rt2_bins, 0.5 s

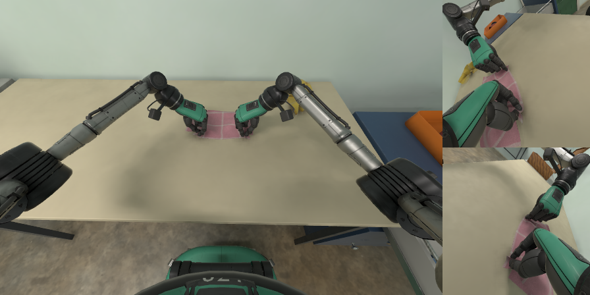R 542 -83 795, -1 0 -100, 2 100 0, 0, tips 15 37 124, 17 50 125, 6 44 64, -10 41 57, -22 41 52. L 547 85 792, -1 -1 -100, 1 100 -1, 0, tips 8 -45 120, 19 -50 122, 6 -45 63, -10 -43 56, -22 -42 51. Base. Head 0 45. Camera 146 0 1254, 59 0 -81, 0 -100 0

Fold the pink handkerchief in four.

0 131 128 149 130 128 126 255 128 128 128 128 128 128 128 128 128 128 129 127 128 129 127 131 128 149 131 128 128 255 128 127 128 128 128 128 128 128 128 128 128 128 128 128 128 128 128 128 128 128
